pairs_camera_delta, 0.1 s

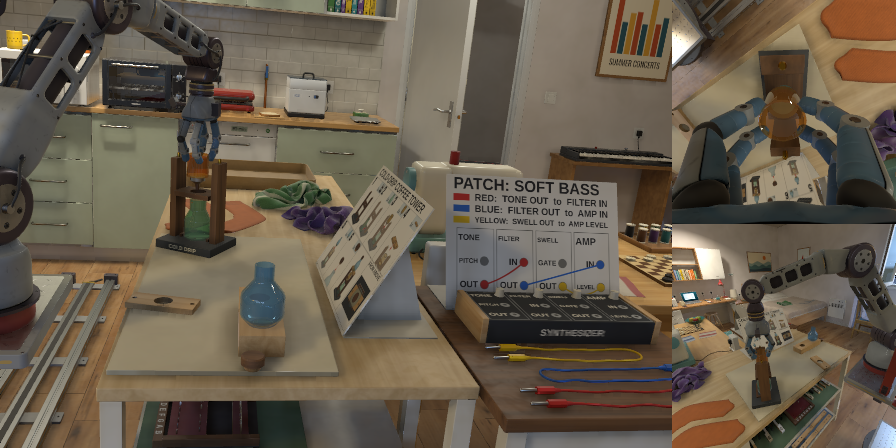R -340 -170 1633, -9 96 27, 36 -22 91, 37, tips 19 -28 146, 18 25 146, -18 23 146, -18 -27 147. Base. Camera 547, 8 -96 -27

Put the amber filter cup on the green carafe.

position x=+1 y=+16 z=+5 rotation rx=+1.0 ry=-0.4 rz=+2.0 grip=-15 thumb thumb_x=-1 thumb_y=+8 thumb_z=-2 index index_x=+1 index_y=-16 index_z=-5 middle middle_x=+1 middle_y=-12 middle_z=-4 ring ring_x=+1 ring_y=+17 ring_z=-5
